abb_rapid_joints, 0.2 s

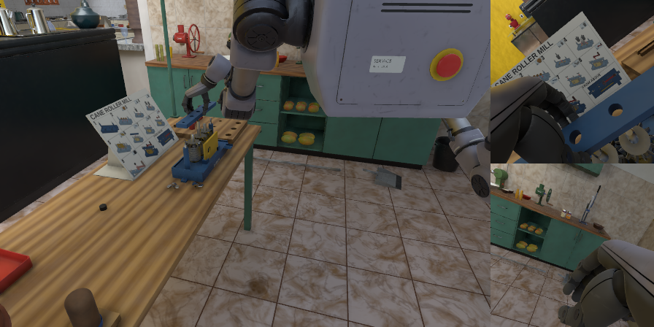R joints -8 18 135 0 -72 40, 456 -329 320, 37 14 -92, 87 -41 29, 14, tips 15 32 124, 22 61 125, 5 61 125, -11 40 66, -27 38 60. L joints 41 9 56 -29 -82 70, 634 452 240, 4 2 -100, -27 -96 -3, 38, tips 15 -20 124, 23 -73 125, 5 -73 126, -13 -73 122, -32 -68 109. Torso joints 562. Base. Camera -555 244 645, 88 1 -48, 1 -100 1
T_ROB_R: MoveAbsJ [-8.4,17.6,135.1,0.3,-71.8,40.3], vmax, fine, tool0;
T_ROB_R: g_MoveTo 13.6;
T_ROB_R: Set_thumb [15.1,32.3,124.0];
T_ROB_R: Set_index [21.7,61.3,124.9];
T_ROB_R: Set_middle [5.0,60.6,125.4];
T_ROB_R: Set_ring [-11.3,40.3,65.9];
T_ROB_R: Set_little [-27.1,37.8,59.5];
T_ROB_L: MoveAbsJ [40.8,8.5,56.3,-28.9,-81.9,70.1], vmax, fine, tool0;
T_ROB_L: g_MoveTo 38.1;
T_ROB_L: Set_thumb [15.2,-20.0,124.5];
T_ROB_L: Set_index [22.8,-73.1,125.3];
T_ROB_L: Set_middle [5.0,-73.2,125.8];
T_ROB_L: Set_ring [-13.1,-73.2,121.8];
T_ROB_L: Set_little [-32.5,-68.1,109.3];
Set_torso [562.2];
Set_base [0.0,0.0,0.0];

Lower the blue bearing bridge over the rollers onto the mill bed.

T_ROB_R: MoveAbsJ [-8.4,17.3,135.0,0.2,-71.7,40.1], vmax, fine, tool0;
T_ROB_R: Set_thumb [15.1,32.4,124.0];
T_ROB_R: Set_index [22.1,61.3,124.9];
T_ROB_R: Set_ring [-11.4,40.3,66.0];
T_ROB_R: Set_little [-27.4,37.7,58.9];
T_ROB_L: MoveAbsJ [39.2,8.7,58.3,-28.4,-81.6,70.6], vmax, fine, tool0;
T_ROB_L: g_MoveTo 23.4;
T_ROB_L: Set_thumb [18.5,-54.0,113.3];
T_ROB_L: Set_index [21.9,-55.8,120.9];
T_ROB_L: Set_middle [5.0,-62.3,121.9];
T_ROB_L: Set_ring [-13.2,-68.3,120.8];
T_ROB_L: Set_little [-32.7,-68.0,109.3];
Set_base [0.1,0.0,0.0];
